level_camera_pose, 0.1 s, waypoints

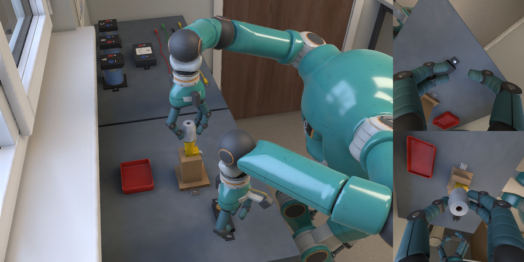R -30 605 757, 0 100 0, 84 0 55, 31, tips 0 -25 146, 12 24 147, -12 23 147. L 70 702 541, 1 100 3, -54 3 -84, 31, tips 0 25 130, 12 -23 131, -12 -24 131. Base. Camera 779, -1 63 78, 100 2 0
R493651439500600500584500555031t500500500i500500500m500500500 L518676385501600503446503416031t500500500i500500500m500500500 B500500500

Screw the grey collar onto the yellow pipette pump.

R493651439500600500595500531016t500505498i500497499m500496499 L518676385501600503445503417032 B499500500
